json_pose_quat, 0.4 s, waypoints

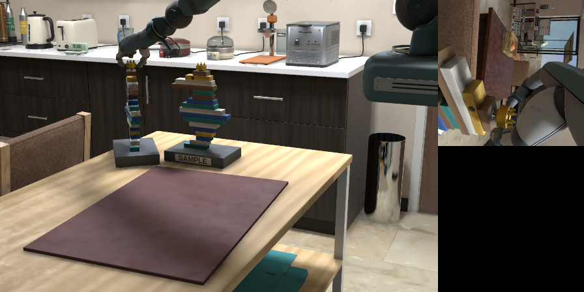R 878 -54 292, 49 -51 -70, 78 62 9, 21, tips 15 22 124, 15 72 125, 6 43 74. Base. Camera -121 1377 526, 43 -86 -27, -90 -44 -1
{"arm": {"position": [0.878, -0.054, 0.292], "rotation": [0.362, 0.416, 0.824, -0.130], "gripper": 0.021, "thumb": [0.015, 0.022, 0.124], "index": [0.015, 0.072, 0.125], "middle": [0.006, 0.043, 0.074]}, "base": [0.000, 0.000, 0.000]}

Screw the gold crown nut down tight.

{"arm": {"gripper": 0.000, "thumb": [0.016, 0.038, 0.121], "index": [0.017, 0.059, 0.123], "middle": [0.006, 0.043, 0.072]}}
